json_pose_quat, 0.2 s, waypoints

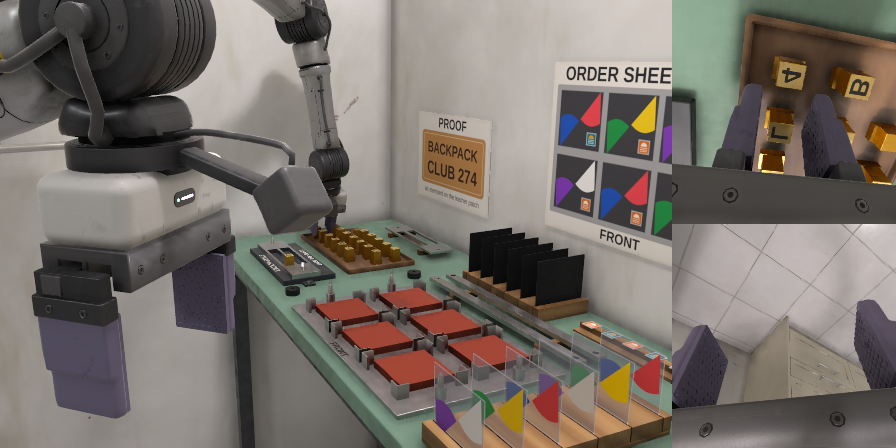R 410 -485 1170, 0 0 -100, 0 -100 0, 94. L 54 656 923, -23 25 -94, 74 67 0, 32. Base. Camera 626 -766 1326, -34 91 -25, 94 35 -2
{"right": {"position": [0.410, -0.485, 1.170], "rotation": [0.000, 1.000, 0.000, 0.000], "gripper": 0.094}, "left": {"position": [0.054, 0.656, 0.923], "rotation": [0.160, -0.398, -0.900, -0.070], "gripper": 0.032}, "base": [0.000, 0.000, 0.000]}

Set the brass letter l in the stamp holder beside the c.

{"left": {"position": [0.054, 0.655, 0.922], "rotation": [0.160, -0.399, -0.900, -0.071], "gripper": 0.000}}
